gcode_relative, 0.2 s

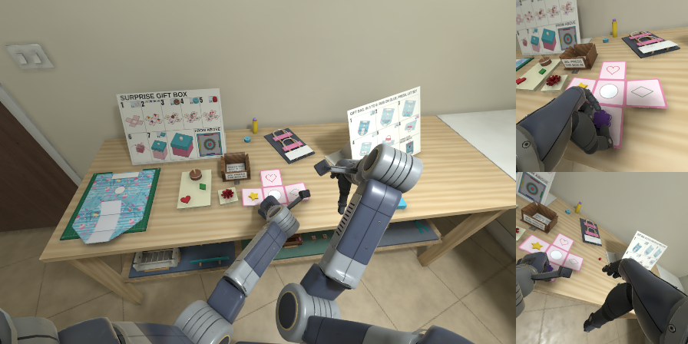R 500 -192 1000, 1 1 -100, 100 -5 1, 96, tips 15 -12 123, 21 106 124, 4 106 125, -13 107 122, -28 104 102. L 580 -52 770, 28 -33 -90, -77 -64 0, 18, tips 17 -24 106, 17 -70 108, 6 -45 63, -11 -43 56, -22 -42 51. Base. Camera 113 4 1472, 69 4 -73, 5 -100 0

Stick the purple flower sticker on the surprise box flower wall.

T2 G91 G1 X0.3 Y0.4 Z-7.7 A0.0 B0.0 C0.0 S3.2
